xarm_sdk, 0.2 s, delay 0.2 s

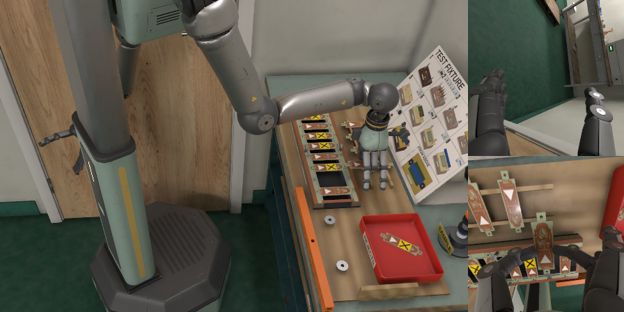R 484 -445 870, -2 -6 -100, -46 -88 6, 22, tips 0 -23 129, 23 92 138, 0 17 131, -23 89 139. L -218 253 655, -87 -17 -47, -50 39 77, 126, tips 0 76 145, 23 -74 147, 0 -74 147, -23 -74 147. Base. Camera -353 -1021 1845, 39 58 -71, 85 -53 3
right.set_servo_cartesian([483.6, -445.4, 869.9, 176.4, -0.4, -27.5])
right.set_gripper_position(151)
right.move_thumb(0.0, -22.9, 129.0)
right.move_index(23.0, 91.5, 137.8)
right.move_middle(0.0, 17.1, 130.7)
right.move_ring(-23.0, 89.4, 139.2)
left.set_servo_cartesian([-217.7, 253.5, 655.2, 121.2, -25.1, -93.3])
left.set_gripper_position(850)
left.move_thumb(0.0, 75.7, 144.9)
left.move_index(23.0, -74.1, 146.5)
left.move_middle(0.0, -74.1, 146.5)
left.move_ring(-23.0, -74.1, 146.5)
base.move(0.0, 0.0, 0.0)

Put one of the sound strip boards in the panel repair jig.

right.set_servo_cartesian([408.8, -408.3, 851.1, 176.0, 0.2, -27.2])
right.set_gripper_position(51)
right.move_thumb(0.0, -19.6, 127.6)
right.move_index(23.0, 84.8, 141.5)
right.move_middle(0.0, 13.0, 128.3)
right.move_ring(-23.0, 85.5, 141.2)
left.set_servo_cartesian([-218.1, 253.5, 655.1, 121.2, -25.1, -93.3])
base.move(-0.1, 0.1, 0.0)
